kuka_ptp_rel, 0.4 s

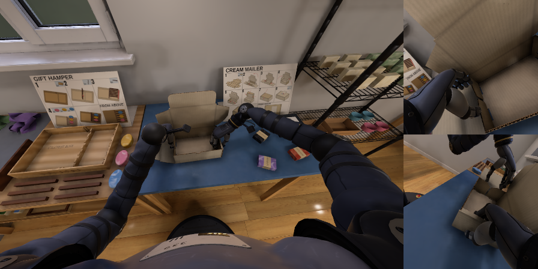R joints 57 38 -74 76 110 -71 -65, 487 -130 24, -23 6 -97, -7 99 8, 6, tips 15 37 124, 21 58 125, 4 59 124, -12 57 121, -27 57 109. L joints 19 11 -29 117 0 -96 38, 505 100 86, 2 -7 -100, -99 -11 -1, 60, tips 15 -10 125, 21 -84 126, 4 -85 126, -12 -85 121, -27 -87 110. Torso joints 665. Base. Head -5 52. Camera 120 -8 610, 61 -5 -79, -9 -100 0

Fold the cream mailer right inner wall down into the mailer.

R: PTP_REL {A1 1.10, A2 -6.86, A3 -0.72, A4 -13.79, A5 3.74, A6 -9.64, A7 -1.18}
R: GRIP(0.0)
R: SET_thumb({thumb_x -0.1, thumb_y -1.0, thumb_z -0.1})
R: SET_index({index_x -0.6, index_y 1.0, index_z 0.8})
R: SET_little({little_x -0.8, little_y -0.9, little_z -0.3})
L: PTP_REL {A1 0.20, A2 -0.14, A3 -0.06, A4 -0.42, A5 -0.01, A6 0.06, A7 -0.02}
L: GRIP(67.7)
L: SET_thumb({thumb_x 0.0, thumb_y 1.2, thumb_z -0.2})
L: SET_index({index_x -0.8, index_y -0.7, index_z -1.0})
